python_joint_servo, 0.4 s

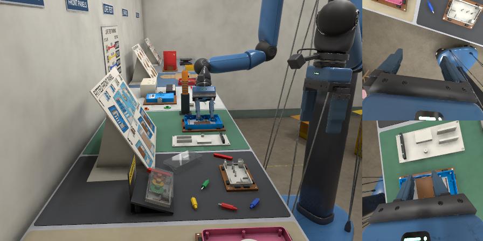R joints 8 -4 91 35 -77 102, 459 -145 861, 26 53 -81, 90 -43 0, 45. L joints 24 15 102 0 -110 135, 493 404 1006, 11 5 -99, -34 -94 -8, 94. Torso joints 795. Base. Camera 1050 813 1227, -42 -85 -32, -89 45 -2
right.servo_j([0.148, -0.074, 1.592, 0.617, -1.350, 1.784])
right.gripper.move(0.045)
left.servo_j([0.427, 0.255, 1.784, 0.000, -1.919, 2.360])
left.gripper.move(0.094)
torso.move(0.795)
base.move(0.000, 0.000, 0.000)

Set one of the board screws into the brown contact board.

right.servo_j([-0.241, 0.035, 1.569, 0.240, -1.409, 2.237])
right.gripper.move(0.012)
left.servo_j([0.428, 0.256, 1.783, 0.001, -1.919, 2.359])
